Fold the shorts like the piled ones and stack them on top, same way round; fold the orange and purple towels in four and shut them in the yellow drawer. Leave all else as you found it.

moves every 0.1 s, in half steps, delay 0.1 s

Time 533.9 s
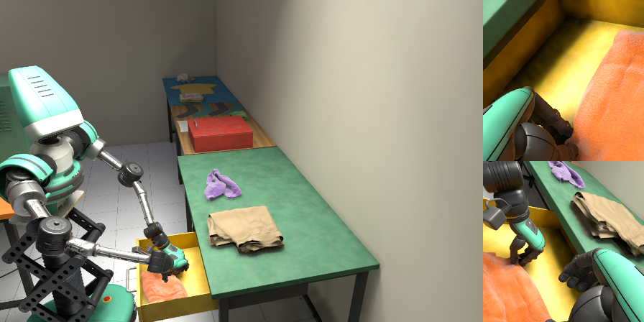C526 R435753531490598520545486588052t515513624i521580625m504580625r487581622l472583609e354682493 L428792573490599494401491512003t516467626i522448626m504450627r487453622l472445610e371710649

Lt504459480i497524489m501512493
L497500500
hold
Li498524488m503512494
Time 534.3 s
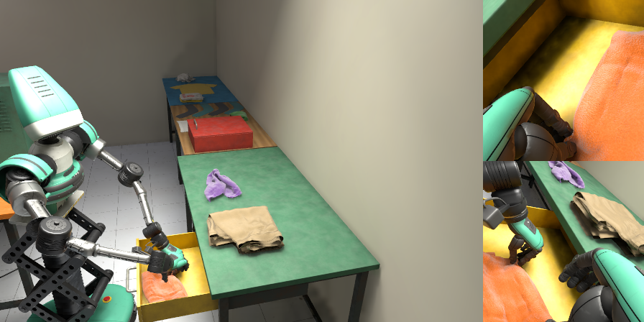C526 R435753531490598520545486588052t515513624i521580625m504580625r487581622l472583609e354682493 L428792573490599494401491512000t515465625i521449626m502451626r487453622l472451609e371710650

Lt505461480
hold
hold
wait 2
L499494501e506494503
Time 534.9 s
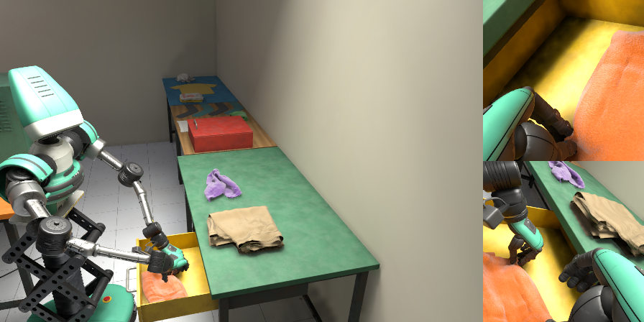C526 R435753531490598520545486588052t515513624i521580625m504580625r487581622l472583609e354682493 L428792573490599494401491512000t516465625i522448626m505450626r487453622l472451609e371710650

L499486501e508490509
L496480501m500513493
L494476503
L496472504
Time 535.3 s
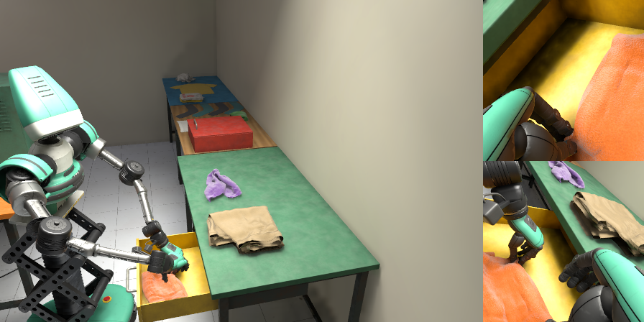C526 R435753531490598520545486588052t515513624i521580625m504580625r487581622l472583609e354682493 L427789573491599494401491512000t516465625i521448626m505451626r487453622l472451609e372708653

L497472503
L496474501m501512493
L496474501
L496478501
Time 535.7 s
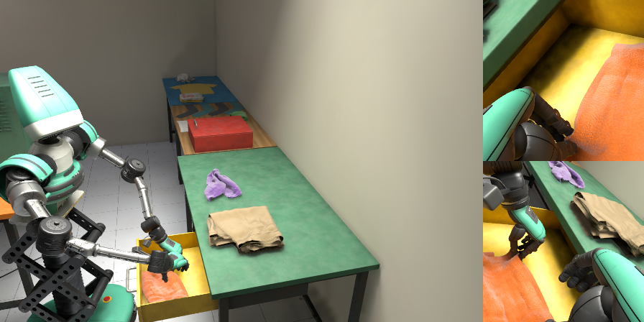C526 R435753531490598520545486588052t515513624i521580625m504580625r487581622l472583609e354682493 L426784574491599494401491512000t516465625i521448626m504451626r487453622l472451609e373707656

L499484501
hold
L500498500
hold
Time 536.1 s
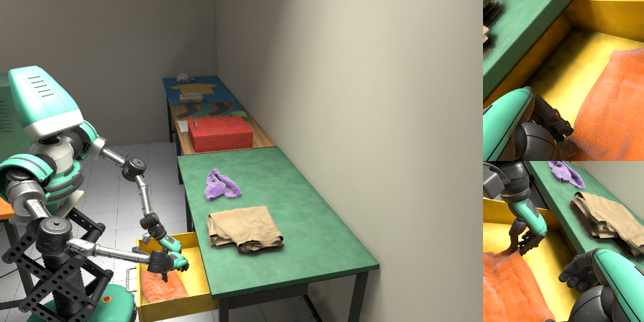C526 R435753531490598520545486588052t515513624i521580625m504580625r487581622l472583609e354682493 L426781574491599494401491512000t516465625i521448626m504451626r487453622l472451609e374706656

hold
hold
R500506503497506500500 L500500506
R501512507494512500500 L500500514
R501518510491516503500 L501500521
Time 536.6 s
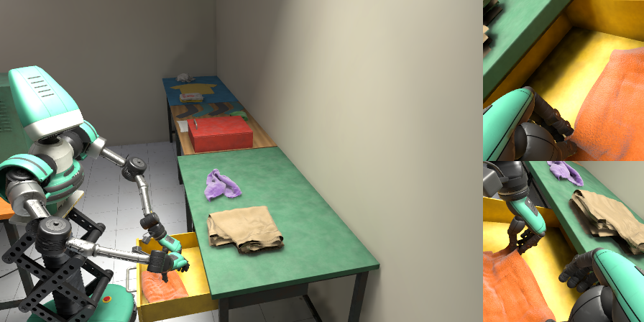C526 R436755532491598518548488587052t515513624i521580625m504580625r487581622l472583609e353682493 L426781576490599494401491512000t516465625i521448626m504451626r487453622l472451609e374706658

R502520511489520502500e497488494 L502498523
R504524513489522502500e499486496 L502500526
R504524513490522501500 L501500524
R502524511489520502500 L502502526
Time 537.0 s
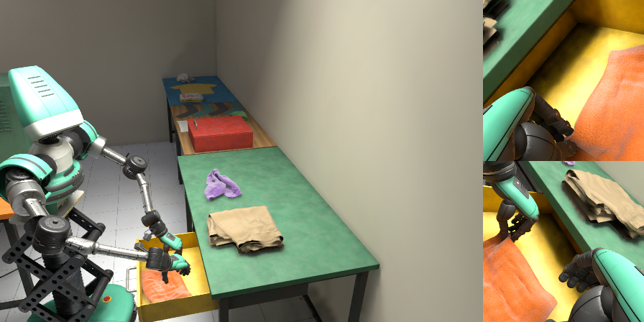C526 R436760534491599512561496579052t515513624i521580625m504580625r487581622l472583609e353680492 L426781581491599494401491512000t516465625i521448626m504451626r487453622l472451609e374706662

R504522510489522502500 L502500526e504492521
R504524513489522502500 L502500526
R504524513487520501500 L502500526
R504524513487520501500 L502502526
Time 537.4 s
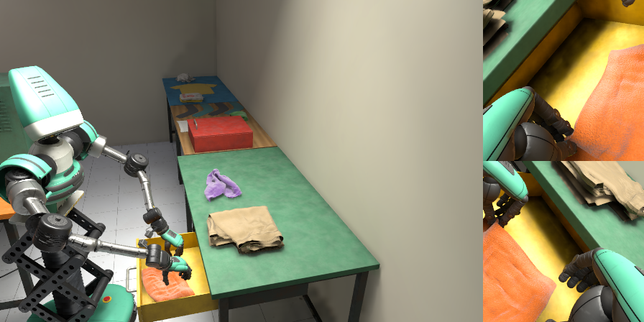C526 R437765536491599505573503568052t515513624i521580625m504580625r487581622l472583609e355678493 L427781586491599494401491512000t516465625i521448626m504451626r487453622l472451609e374705667

R504522513489522502500 L501500524
R502518511491518503500 L501500518
R501512507494512500500 L501500513
R501506501497506500500
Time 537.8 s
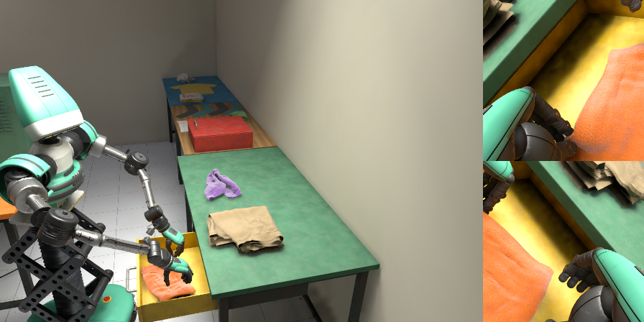C526 R438769539490600500581508558052t515513624i521580625m504580625r487581622l472583609e359675496 L427782590491599494401491512000t516465625i521448626m504451626r487453622l472451609e373705671

hold
hold
hold
R504502507500502500500t500504500i500497500m500497500r500497500l500496500
R509506516500504500500t500505500i500498500m500499500r500495500l500495500 L499498501499502499500
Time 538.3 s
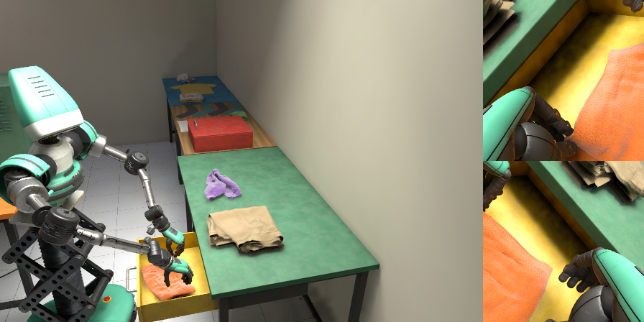C526 R438770539490599500582509557051t515514624i521580625m504580625r487580622l472582609e359675497 L427782590491599494401491512000t516465625i521448626m504451626r487453622l472451609e373705671

R515510522500508500500t501516498i500492499m500496499 L499498501497506500500
R519514523499510499500t500502500i500497500m500497500e523498528 L500500503497506500500
R518516525499510499500t500510498i500494499m500496499e525498529 L501500501497506500500
R518516525501510499500t499494501i500501501m500499501e519508526 L500500500497506500500
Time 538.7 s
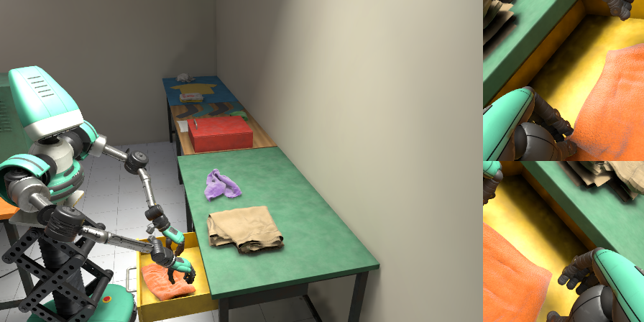C526 R442772544490600500585508551037t516523624i521574625m504576625r487576622l472578609e364675502 L427782590491599493402492516000t516465625i521448626m504451626r487453622l472451609e373705672

R515518522501510499500e512516522 L500500500497508500500
R515518519500510497500e512514522 L500498500497508500500
R512520516499510499500e513514523 L499500501497506500500
R511522514500510500500 L500500500497506500500
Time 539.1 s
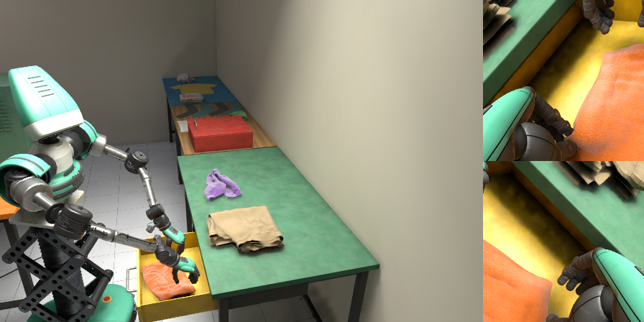C526 R445776548491600501589507546042t515519624i521575626m504576626r487576622l472578609e367678507 L427782590490599491403492521000t516464625i521448626m504451626r487453622l472451609e373704674

R511520512501510499500 L500498500497506500500
R508522509500510500500 L500498500497506500500
R507524507 L499500501499506499500
R507526507500504500500 L500500503499506499500
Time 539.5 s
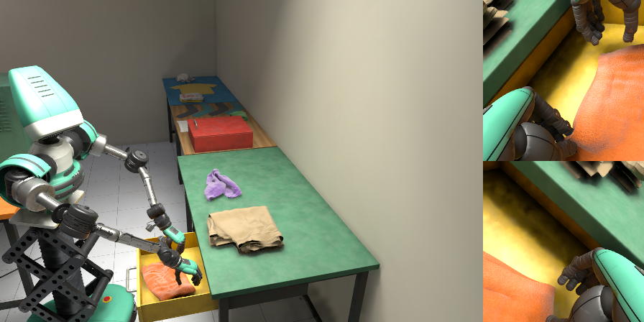C526 R447781550491600502592508539042t515518624i521575626m504576626r487576622l472578609e369681511 L427782590490599490404493526000t516464625i521448626m504451626r487453622l472451609e372704675

R505528506 L500500500499506499500
R507528504500502500500 L500498500499506499500
R506530503499502501500 L500500500499506499500
R503530503499504501500 L500500500497506500500
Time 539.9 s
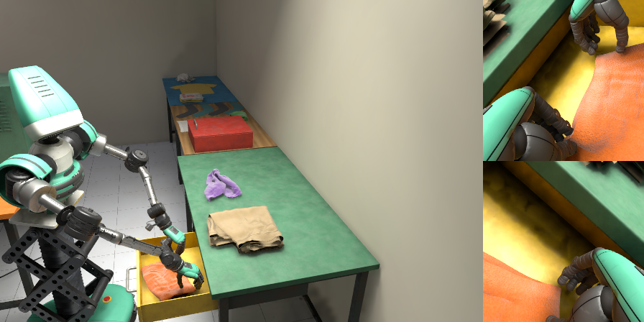C526 R448787552490600502592508538042t515518624i521575626m504576626r487576622l472578609e369688516 L427782591491599490405494530000t516464625i521448626m504451626r487453622l472451609e372704676

R501526501
R500518500 L499498501500502500500
R500510500
Rt500501500
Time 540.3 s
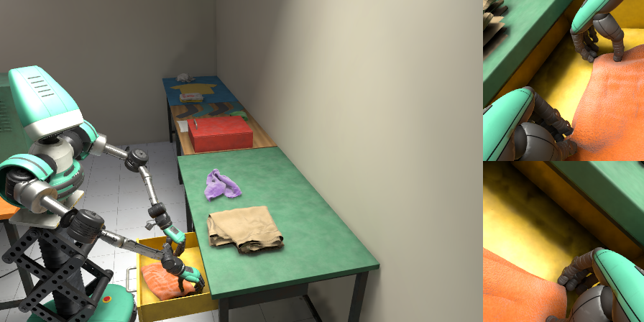C526 R449792552490599502593509536043t515517624i521575626m504576626r487576622l472578609e369691518 L427781590491599489405495532000t516464625i521448626m504451626r487453622l472451609e372704676

hold
hold
Rt500506500i500493500m500494500r500495500l500494500
hold
Ri500493500m500494500r500495500l500494500
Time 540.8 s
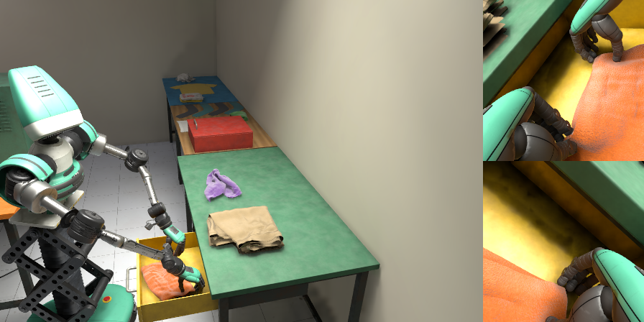C526 R449792552490599502593509536037t515519625i521570626m504571626r487572622l472574609e369691518 L427782591491599489405495532000t516464625i521448626m504451626r487453622l472451609e372704676

Rt500506500i500493500m500494500r500495500l500495500
Ri500493500m500494500r500495500l500495500
Rt500506499i500492499m500494499r500495500l500495500
Rt500507499i500492499m500494499r500495500l500495500
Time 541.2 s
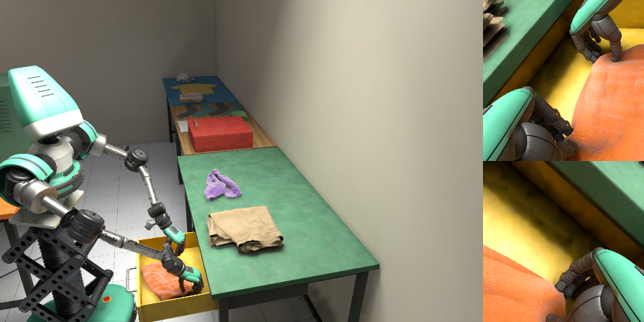C526 R449792552490599502593509536028t515521625i521563626m504565626r487566622l472568609e369691518 L427781591491599489405495532000t516464625i521448626m504451626r487453622l472451609e372704676

Ri500493500m500494500r500495500l500495500
Rt500506500i500495500m500495500r500495500l500495500
Rt500506500i500494500m500495500r500495500l500495500
Rt500501500i500493500m500494500r500495500l500495500
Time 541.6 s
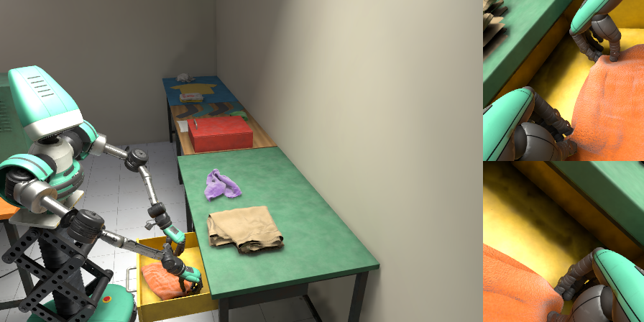C526 R449792552490599502593509536019t515524625i521556626m504558625r487560622l472562609e369691518 L427781591491599489405495532000t516464625i521448626m504451626r487453622l472451609e372704676

Ri500493499m500495500r500494500l500495500
Ri500492498m500494499r500494500l500495500
Rm500494499r500494500l500495500
Rm500495500r500494500l500495500
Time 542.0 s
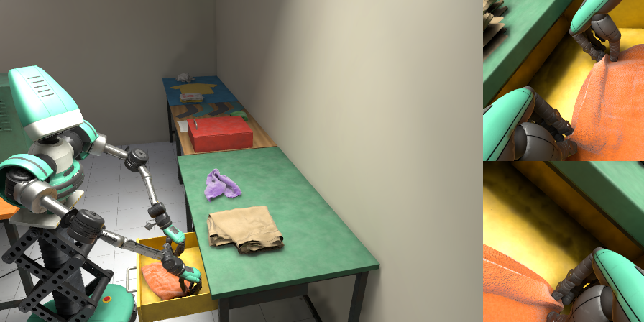C526 R449792552490599502593509536013t515522625i521549625m504551625r487553622l472555609e369691518 L427782591491599489405495532000t516464625i521448626m504451626r487453622l472451609e372704676

Rm500495500r500494500l500495500
Rt500513498i500496499m500499499l500495500
Rt502527493i499489495m501495497
Rt504540486i498482491m501492495
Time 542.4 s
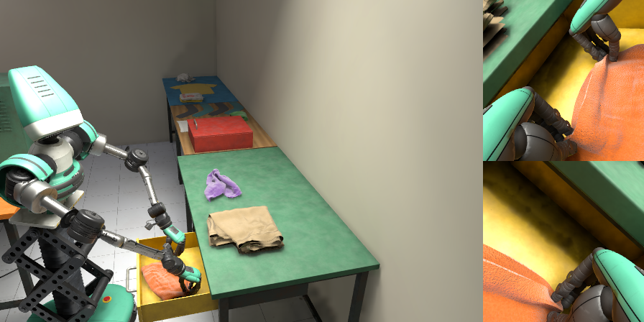C526 R449792552490599502593509536007t515526624i522546624m504549625r487547622l472549609e369691518 L427781591491599489405495532000t516464625i521448626m504451626r487453622l472451609e372704676

Rt504540483i497482490m501490494
Rm501490495
R496506498t505537483m502489495
R493506498
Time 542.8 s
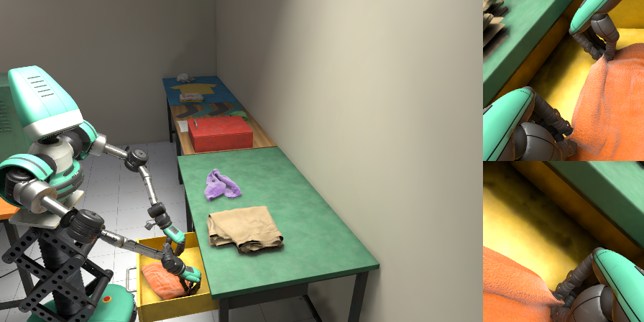C526 R449791552490599502593508536001t514531624i521548625m503547624r487547622l472549609e369691518 L427781591491599489405495532000t516464625i521448626m504451626r487453622l472451609e372704676

R492506497
R492506497t505537483i497479489
R492506497
R492506497
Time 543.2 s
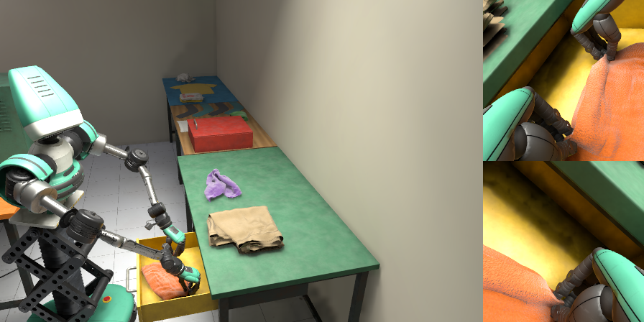C526 R448791552490600502593508536000t514532624i522549625m502547625r487547622l472549609e369690517 L427781591491599489405495532000t516464625i521448626m504451626r487453622l472451609e372704676

hold
R492506497t505536483
R492506497
R492506497
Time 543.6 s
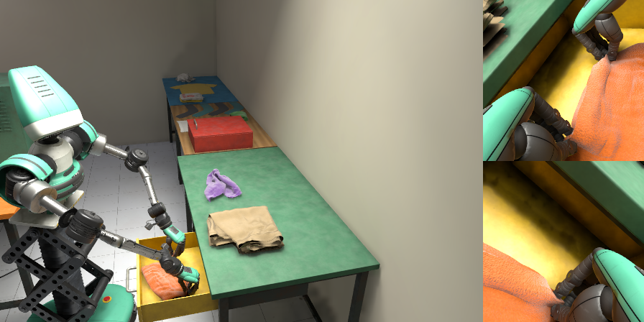C526 R447791551490600502593508536000t514533624i522549625m502547625r487547622l472549609e369690516 L427781591491599489405495532000t516464625i521448626m504451626r487453622l472451609e372704676

R492506497
R492506497
R492506497
R490506495
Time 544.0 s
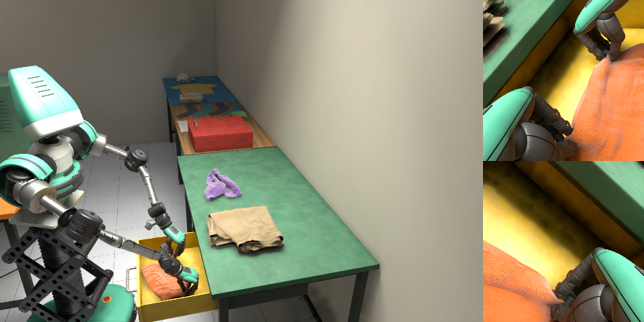C526 R446791551490600502593508536000t514533624i522549625m502547625r487547622l472549609e368689516 L427781591491599489405495532000t516464625i521448626m504451626r487453622l472451609e372704676

hold
hold
R494506497
hold
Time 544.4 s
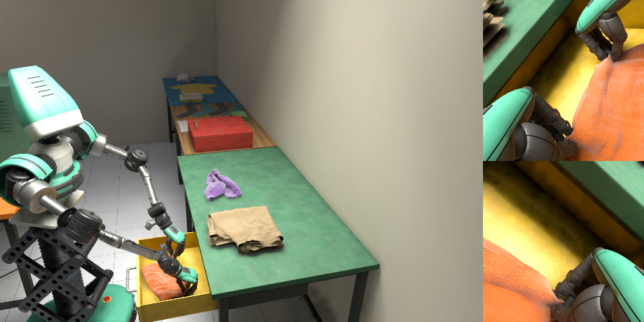C526 R446791551490600502593508536000t514533624i522549625m502547625r487547622l472549609e368688515 L427781591491599489405495532000t516464625i521448626m504451626r487453622l472451609e372704676

hold
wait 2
R492492497 L500494500500498500500
R489478494500500500500e491484473 L499486501499496499500
R488462493501500499500e487476463 L497478503499494499500
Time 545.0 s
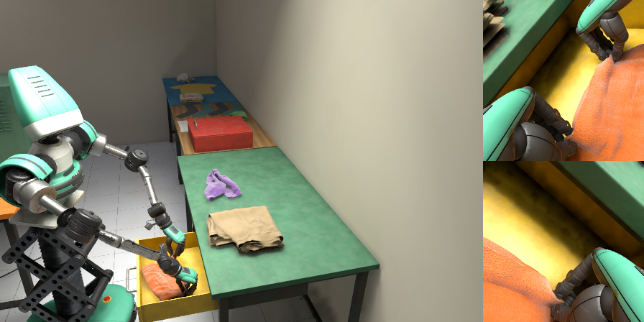C526 R445790550490599502593508536000t514533624i522549625m502547625r487547622l472549609e368686512 L427781591491599489405495531000t516464625i521448626m504451626r487453622l472451609e372704677

R486452491504498499500e487466460 L496474501500492500500
R486446494504498499500e484464460 L494468500500492500500
R483448494e477474458 L494468503500492497500
R486444494504498499500e476474460 L496466501500492497500
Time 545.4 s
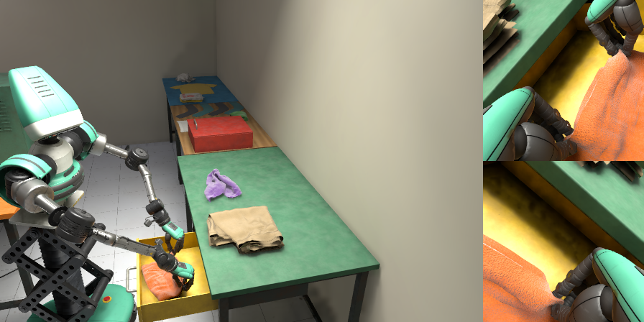C526 R442780549491600504593507537000t514533624i522549625m502547625r487547622l472549609e364680504 L426775591492599488403496526000t516464625i521448626m504451626r487453622l472451609e372702679

R485446492 L496464501500490500500
R483448494504500499500 L493462501500490500500
R482448495 L492460500500492497500e505486509
R480450494503498500500 L489458500500494497500e505484509
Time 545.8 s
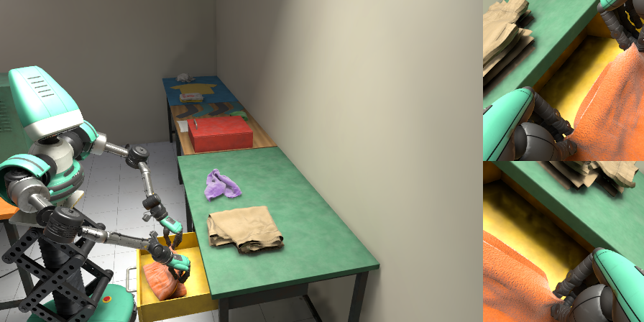C526 R439769547493600507593504537000t514533624i522549625m502547625r487547622l472549609e359673496 L425767591495599487402497519000t516464625i521448626m504451626r487453622l472451609e373700681

R479448495503498500500 L487456501500492500500e504486507
R479448495504498499500 L487454498500492500500e504486507
R479448495 L486452497500492500500
R480450494501500499500 L487450498500492497500
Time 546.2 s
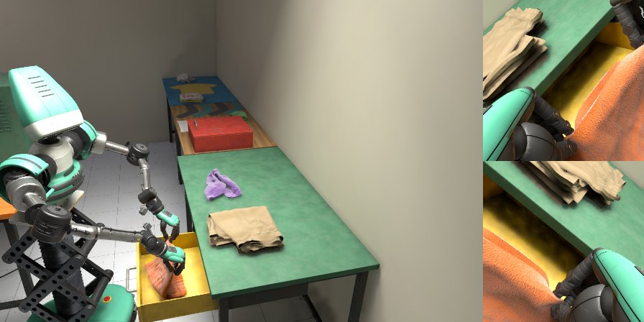C526 R435758546494599509592502539000t514533624i522549625m502547625r487547622l472549609e353668490 L422758591496599487401498513000t516464625i521448626m504451626r487453622l472451609e374697682

R482448495501500499500 L489448500500492497500
R486448497504498499500 L490450498500494500500
R490446498 L493448498500494500500
R494448500 L496448498500494500500
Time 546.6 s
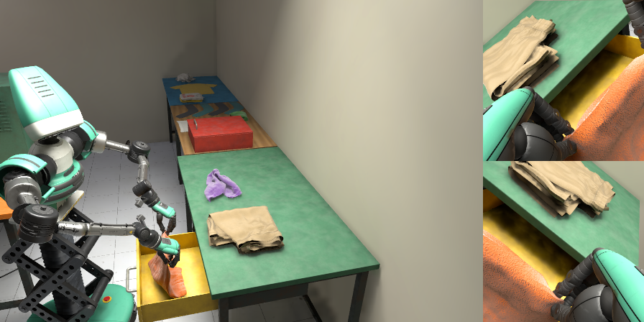C526 R431747545495599510592500539000t514533624i522549625m502547625r487547622l472549609e347665485 L420747591498599486400499508000t516464625i521448626m504451626r487453622l472451609e375695683

R499446501e488478493 L497448500500494500500e510478499
R500446500e489478494 L499448499500496500500e510476499
R500446500e489482494 L500448500500496500500e510478499
R501446501e490484495 L500446500500496500500e509480497
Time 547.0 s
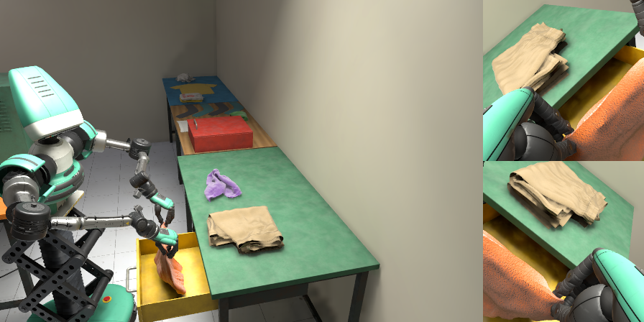C526 R431735545495599511592500539000t514533624i522549625m502547625r487547622l472549609e344661484 L420736591499599486400500504000t515464625i521448626m504451626r487453622l472451609e377690682

R501446501501500499500e492484497 L503444500e509478497
R503444500 L504444502500498500500
R504448502 L504446502500496500500
R506458503 L504456502
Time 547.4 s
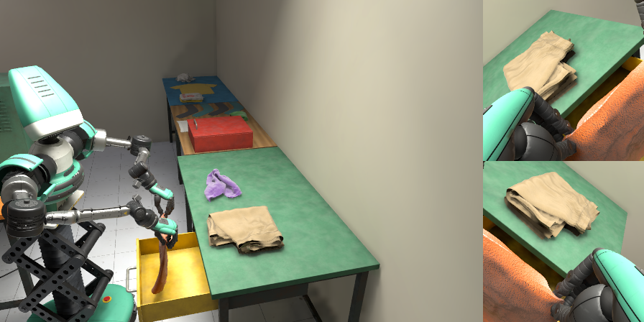C526 R431723545496599511592499539000t514533624i522549625m502547625r487547622l472549609e343657483 L420724591500599486400500501000t515464625i521448626m504451626r487453622l472451609e379686682

R504472502 L501470501
R503484500 L501484501
L500494500
hold
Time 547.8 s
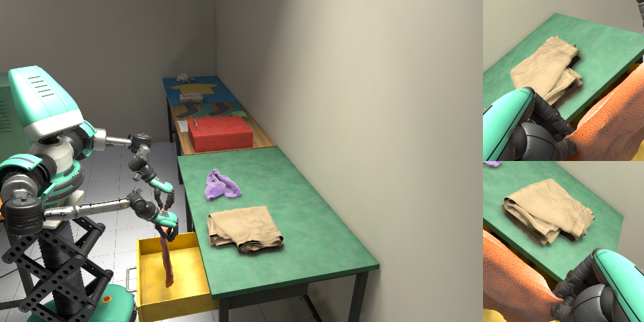C526 R432718545496599511592500539000t514533624i522549625m502547625r487547622l472549609e343657483 L421718591500599486400500500000t515464625i521448626m504451626r487453622l472451609e379684681

hold
hold
hold
hold
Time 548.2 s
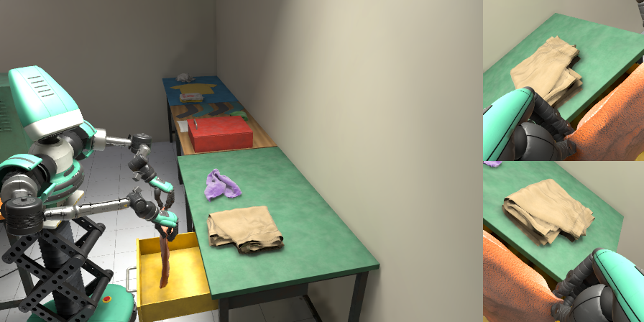C526 R432718545496599511592500539000t514533624i522549625m502547625r487547622l472549609e343657483 L421718591500599486400500500000t515464625i521448626m504451626r487453622l472451609e379684681

hold
hold
hold
hold
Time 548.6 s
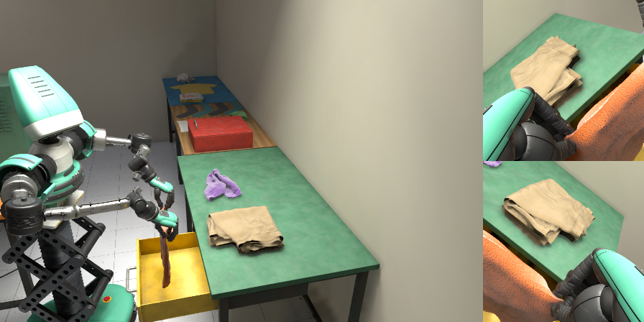C526 R432718545496599511592500539000t514533624i522549625m502547625r487547622l472549609e343657483 L421718591500599486400500500000t515464625i521448626m504451626r487453622l472451609e379684681

hold
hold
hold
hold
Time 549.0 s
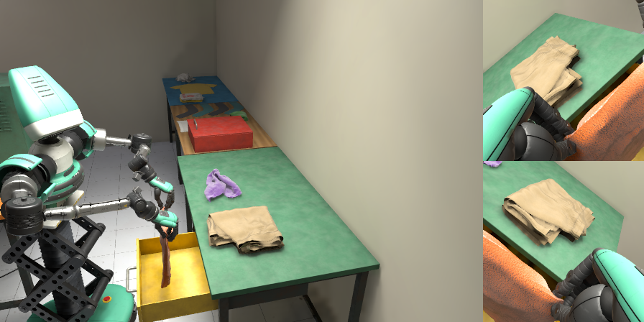C526 R432718545496599511592500539000t514533624i522549625m502547625r487547622l472549609e343657483 L421718591500599486400500500000t515464625i521448626m504451626r487453622l472451609e379684681

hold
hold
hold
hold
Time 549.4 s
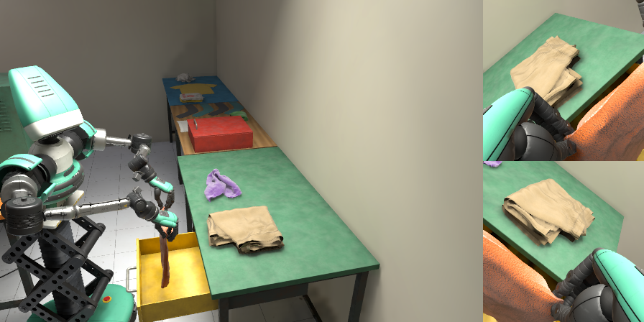C526 R432718545496599511592500539000t514533624i522549625m502547625r487547622l472549609e343657483 L421718591500599486400500500000t515464625i521448626m504451626r487453622l472451609e379684681

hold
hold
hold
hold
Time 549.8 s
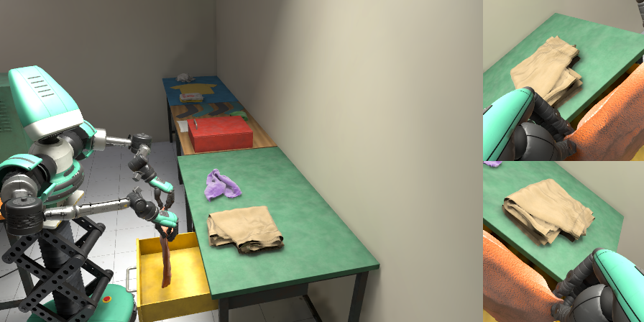C526 R432718545496599511592500539000t514533624i522549625m502547625r487547622l472549609e343657483 L421718591500599486400500500000t515464625i521448626m504451626r487453622l472451609e379684681

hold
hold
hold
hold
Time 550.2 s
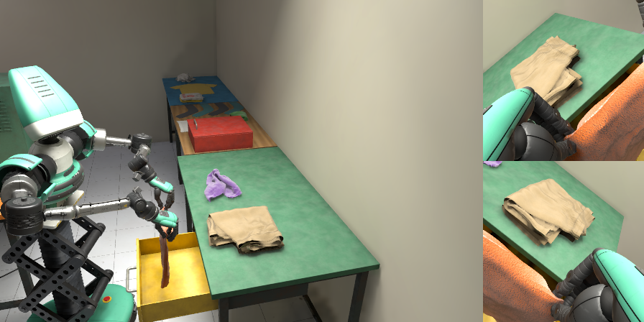C526 R432718545496599511592500539000t514533624i522549625m502547625r487547622l472549609e343657483 L421718591500599486400500500000t515464625i521448626m504451626r487453622l472451609e379684681

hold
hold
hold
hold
